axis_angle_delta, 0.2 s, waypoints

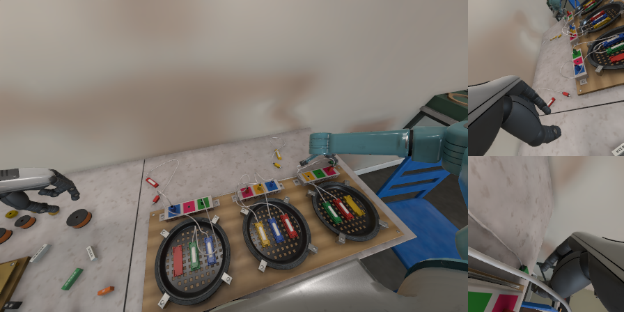R 468 -547 35, -32 -65 -69, 90 -44 -1, 11, tips 15 28 124, 15 65 125, 6 44 74. L 438 329 169, 0 0 -100, -50 86 0, 14, tips 15 -26 124, 15 -67 126, 6 -44 74. Base. Head -16 48. Camera 162 -22 524, 64 -18 -74, -27 -96 0

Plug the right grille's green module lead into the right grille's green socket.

right position: 0.3 -0.2 -1.2; rotation: -0.36 0.10 -0.93 2.7; gripper: 1.1; thumb: -0.1 0.0 0.0; index: 0.0 0.0 0.0; middle: 0.0 0.0 0.0
left position: 0.0 0.0 0.0; gripper: 1.3; thumb: 0.0 0.0 -0.1; index: 0.1 0.0 -0.1; middle: 0.0 0.0 0.0
head: 0.1 0.0
